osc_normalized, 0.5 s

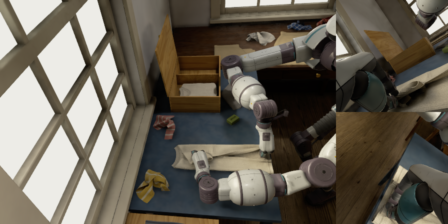R 569 117 30, -14 -31 -94, 36 87 -34, 0, tips 20 49 153, 28 62 154, 6 62 154. L 911 78 48, -3 -64 -77, 3 77 -64, 0, tips 19 -46 153, 29 -62 155, 6 -64 153. Base. Camera 1153 883 1156, -12 -73 -67, -96 26 -11

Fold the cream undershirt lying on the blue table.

[-0.008, -0.018, 0.015, 0.000, 0.000, 0.000, 0.50, -0.002, -0.092, 0.012, 0.004, 0.091, 0.007, 0.000, 0.082, 0.002, -0.001, -0.026, 0.028, 0.000, 0.000, 0.000, 0.49, -0.003, 0.090, 0.014, 0.002, -0.090, -0.001, -0.001, -0.083, 0.008, 0.000, 0.000, 0.000]
